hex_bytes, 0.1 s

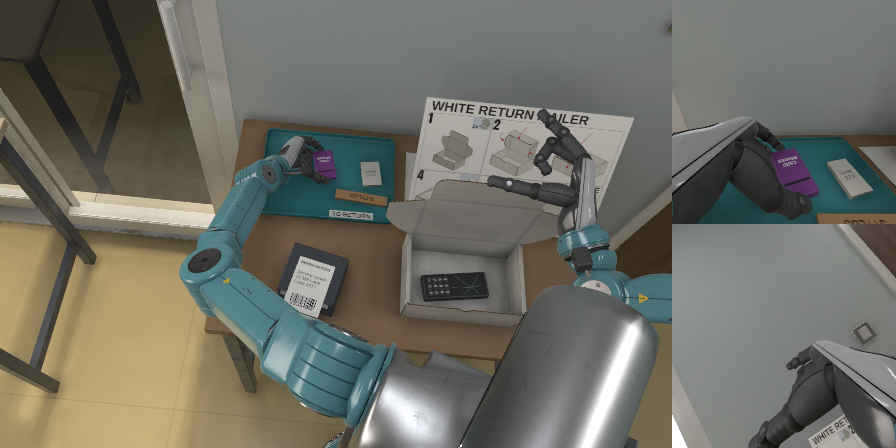R 292 664 455, -77 7 64, 60 -29 75, 72, tips 15 -12 123, 15 105 124, 6 44 75. L 32 1141 724, 70 71 10, 15 0 -99, 48, tips 15 -4 124, 15 -89 125, 6 -45 63. Base. Camera 1997, 5 89 45, 100 -6 0

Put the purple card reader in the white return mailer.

80080080080080080041680080080080080080080080080082F8A28007F97FF809A91800800800800800800800800800800800800
